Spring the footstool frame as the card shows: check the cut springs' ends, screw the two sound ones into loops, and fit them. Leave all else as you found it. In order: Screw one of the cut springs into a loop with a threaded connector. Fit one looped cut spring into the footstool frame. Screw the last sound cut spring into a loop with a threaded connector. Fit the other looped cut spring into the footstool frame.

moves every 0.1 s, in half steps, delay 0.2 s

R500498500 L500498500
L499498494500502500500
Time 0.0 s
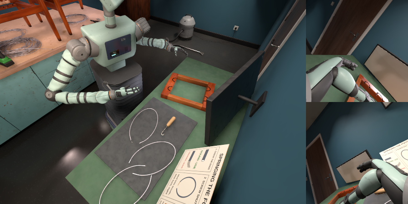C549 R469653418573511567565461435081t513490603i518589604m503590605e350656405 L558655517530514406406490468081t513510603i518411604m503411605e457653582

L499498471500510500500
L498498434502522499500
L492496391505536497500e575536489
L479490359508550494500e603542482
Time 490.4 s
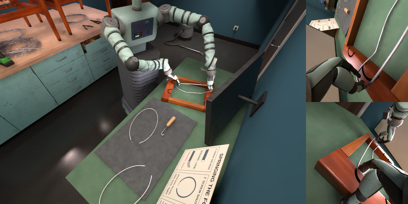C549 R542700481494600502594507468080t513493603i518582606m503590605e467628445 L614690456545589502532482593003t514472602i514450603m506463562e588597530

Lt491539499i498457498
Rt500501500 Lt494534500i498471502
Lt498514502i499495501m500500499
Lt499506501i500502499m500500497
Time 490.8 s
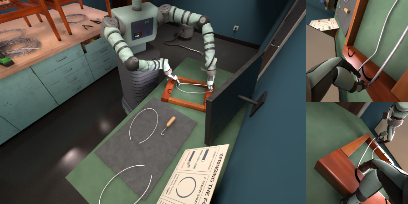C549 R542700481494600502594507467079t513494603i518582606m503590605e467628445 L614690456545589502532482593003t514471603i513448604m506463562e588597530

Lt499507501
Ri499493501 Li500498501m500500497
Lt497505501m500500497
Li499497502m500500498
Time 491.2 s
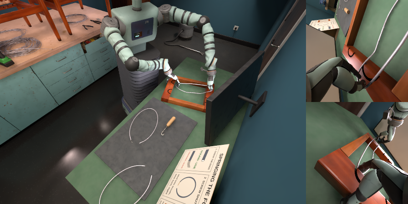C549 R542700481493600502594507468079t513494603i518581606m503590605e467628445 L614690456545589502532482593001t516472603i514454603m506463560e588597530

hold
Ri500494501 Li499497502m500500501
Lm500500502
Ri501494501 L495496503
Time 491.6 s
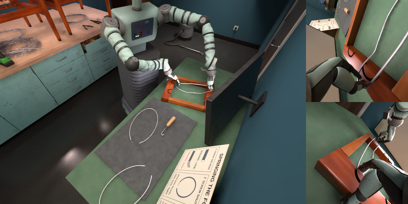C549 R542701481493600502594507468079t513494603i517580606m503590605e467628445 L614690456545589501532483593001t517473603i514455603m506463558e588597530

L489496503i499495501m500500502
L482496506t496503501i499493501m500500502e498492500
L479494509t496502502i499492502e499490498
L477492511t497501502i499495502m500500502e499486498
L472494514502500499500t498498500i500501500e500490500
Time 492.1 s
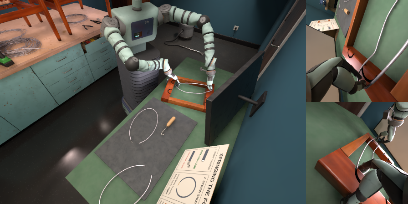C549 R542701481493600502594507468078t513494603i518578606m503590605e467628445 L612690457545589501532483593002t516473603i514454604m506463560e588596529

L472496512504500499500t500484494i503516493m500500499
Ri500499500 L475494510504500499500t502471485i506529484m500500497
Rt499497501i500509499 L477494509504500499500t504472484i506527483e504502507
Rt499496500i500513498 L480492505t499505502i498492503m500500502e506504510
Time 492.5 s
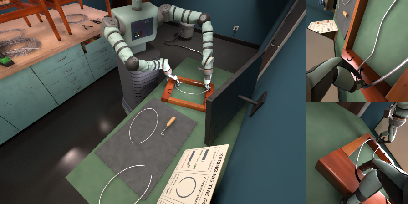C549 R541701481493600502594507468076t514494603i518575607m503590605e467628445 L608689458546589503531481593000t514468603i514456603m506463562e588593530

Rt499496499i500512497 L486494505t502497500i499500500m500500502
Lt502505503i498492503m500500502
Rt500501500 Lt501503502i499495502m500500501
Rt501500500i500503499
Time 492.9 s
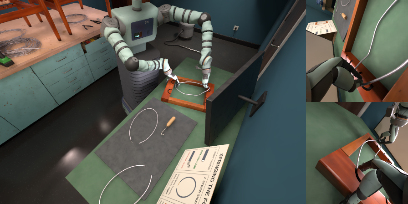C549 R541700482493600502594507468081t513489603i518587605m503590605e467628445 L605689460546589504531479593000t511467603i514456604m506463561e590593532

Rt500500501
hold
hold
hold
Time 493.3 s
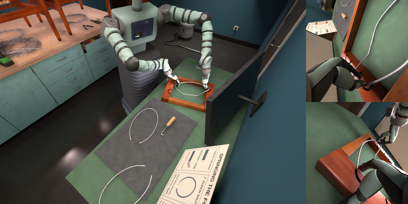C549 R542701481493600502594507468081t513489603i518587605m503590605e467628445 L605689460546589504531479593000t512469605i513452606m506463562e590593532

hold
Rt501502501 L495482503496500501500
L495466503491500502500
Rt501503501 L501458502485500504500
L508458500480500507500
